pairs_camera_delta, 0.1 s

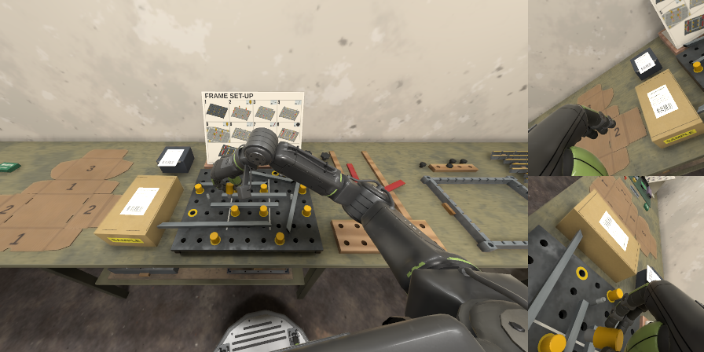R -108 34 555, 2 50 86, -99 -14 10, 18, tips 14 31 124, 23 64 125, 6 64 124, -10 42 56, -22 42 51. L -473 64 234, 0 71 71, 18 70 -70, 96, tips 15 12 123, 21 -106 124, 4 -106 125, -13 -107 122, -28 -104 102. Base. Head -10 45. Camera 1390, 0 -71 -71

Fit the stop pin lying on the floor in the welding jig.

R: position x=-45 y=+5 z=-6 rotation rx=+7.0 ry=-3.5 rz=-5.0 grip=-15 thumb thumb_x=+2 thumb_y=+16 thumb_z=-5 index index_x=-1 index_y=-9 index_z=-3 middle middle_x=+0 middle_y=-7 middle_z=-3 ring ring_x=+0 ring_y=+0 ring_z=+0 little little_x=+1 little_y=-1 little_z=+1 | L: position x=+0 y=+0 z=+0 rotation rx=+0.1 ry=+0.0 rz=+0.0 | base forward=+0 left=+0 turn_left=+0.0 | head pan=+0.1 tilt=+0.0
